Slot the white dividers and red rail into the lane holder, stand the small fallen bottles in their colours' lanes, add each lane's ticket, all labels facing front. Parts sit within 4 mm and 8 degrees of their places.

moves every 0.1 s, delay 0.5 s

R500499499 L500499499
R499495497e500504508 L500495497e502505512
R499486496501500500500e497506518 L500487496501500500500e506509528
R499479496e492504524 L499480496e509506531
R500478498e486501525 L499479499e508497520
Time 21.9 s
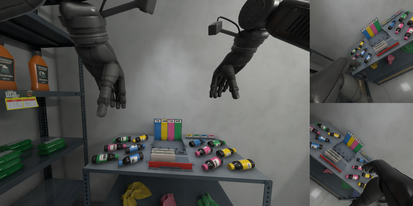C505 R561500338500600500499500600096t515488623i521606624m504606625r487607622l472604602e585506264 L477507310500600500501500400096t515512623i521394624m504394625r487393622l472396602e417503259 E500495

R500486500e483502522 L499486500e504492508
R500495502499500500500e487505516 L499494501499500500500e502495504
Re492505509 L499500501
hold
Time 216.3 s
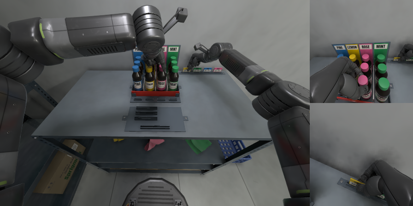C548 R556586406466593515501484599000t515537625i516552626m506544574r490540566l478539560e591552298 L509556357540589521543502410013t514473624i515435626m506455563r490457556l478458551e425519299 E502540

R500490498i501494497m500500497r500500497l500500498 L499499500500499500500
R499484498 L499500500
R499481498i501494497m500500497r500500497l500500498 L499500500499498499500
R499478499 L499503499
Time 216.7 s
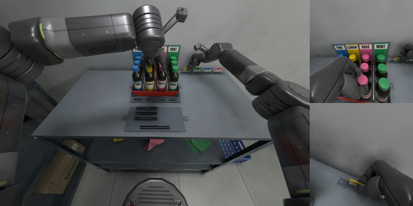C548 R556586406466593515501484599000t515537625i517550625m506544570r490540562l479539556e591552298 L509556357540589521543502410013t514473624i515435626m506455563r490457556l478458551e425519299 E502540

R499479499t502514496i501494497m500500497r500501498l500501498 L499505499
R499486499
R499493498 L498502499
Rt503514495i501494497m500501498r499501499l500501499
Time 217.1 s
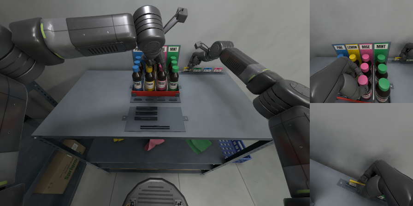C548 R556582406466593515501484599000t514537625i517550625m506544567r490540559l479539554e591550298 L509556357540589521544502410013t514473624i515435626m506455563r490457556l478458551e425519299 E502540

hold
hold
Ri501494497r500502499l500501499
L499501499
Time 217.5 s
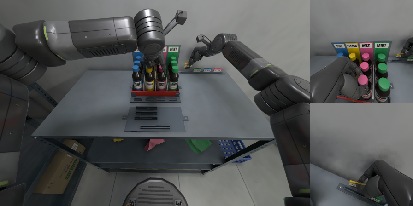C548 R557576406466593515501484599000t514537625i517550625m506544564r491541557l479540552e590548299 L509558357541589521545501411013t515473624i515435626m506455563r490457556l478458551e425520300 E502540

hold
R500499500
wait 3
R497497485e517496493 Lt501491498i501509498
R496496470499501499500 Lt500497499i500503499
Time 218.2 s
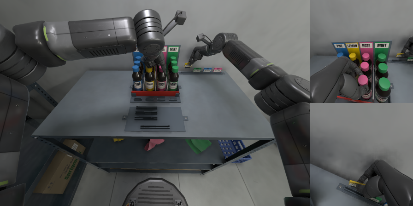C548 R556576406466593515501484599000t515537625i517550625m506545563r490543556l478542551e590548299 L509558357541589521545501411013t515473624i515435626m506455563r490457556l478458551e425520300 E502540

R497496452 Lt500501500i500499500
R496496443499501500500 Lt500501500
R495495437t504515495i501495497 Lt500501500i500498500
R494495437498501500500e539495466 L499498499t500502500i500497500
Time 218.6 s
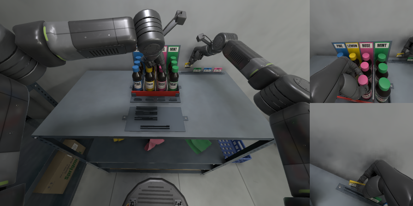C548 R557576406466593515501484599000t515537625i517550625m506545563r490543556l478542550e591548298 L509558357541589521545501411013t515473624i515435626m506455563r490457556l478458551e425520300 E502540

R493495436e533494468 L499488499t500505500i500493500m500500502r500501501l500501501
R493495436498501500500e529495468 L496477498500501500500t500505500i500495500m500501505r500500503
R494494436498500500500e526497468 L479473492500503502500t500502500m500500506r500502506l500501504
R494494437498500500500e523497469 L459479485499506503500m500500506r500501504l501501504
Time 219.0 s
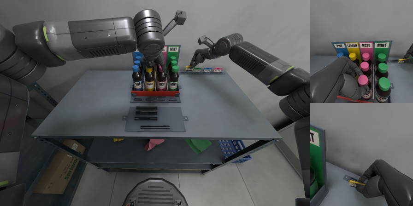C548 R556576392467593515502485599000t515537625i517550625m506545563r490543556l478542550e606546290 L509558357541589521545500411015t515475625i515434626m506455563r490457556l478458551e425520300 E502540

R491495438498501500500 L441489478498508505500m500500506r500502506l501501506
R484495440498501500500 L433499476497509505500m500501505r500501505
R473496448498501500500 L430504475497510506500r500502503l500500503e439512468
R460497457498501500500 L430505475498510506500r500500502l500500502e440514462
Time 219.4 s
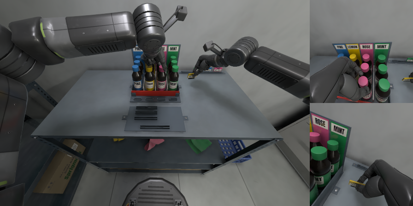C548 R553574366467593514504486599000t515537625i517551625m506545563r490543556l478542550e622544274 L508553357541589520544500410023t515479624i515428626m506456566r490457558l478459552e423517298 E502540

R448497471498501500500 L430505474498510506500e443516457
R441497483498501500500 L430506474498510506500e448521455
R437498493 L430506474498510506500e452524452
R436499499498500500500 L430505474498510506500e457525449
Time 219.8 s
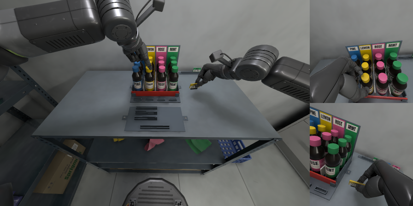C548 R550573343467593513505488599000t515537625i517551625m506545563r490543556l478542550e628544266 L487550350537592514535501406022t515479624i515427626m506456573r490460565l479461558e402520289 E502540

R437499502498501500500 L431505474499510507500
R439499504e445489540 L431505473499510507500
R441499509499501500500e443491535 L432505473499510507500
R447501516499501500500e447494528 L434504474499510506500
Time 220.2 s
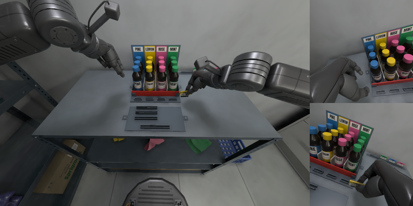C548 R531572333467594512507490599000t515537625i517551625m506545563r490543556l478542550e617540279 L461553340531595508522501403022t515479624i515427626m506457574r490460566l478461559e382527272 E502540

R465510520 L444503478499509506500
R486519520 L457502483500507505500
R500524513 L477501489
R504520506 L492500495
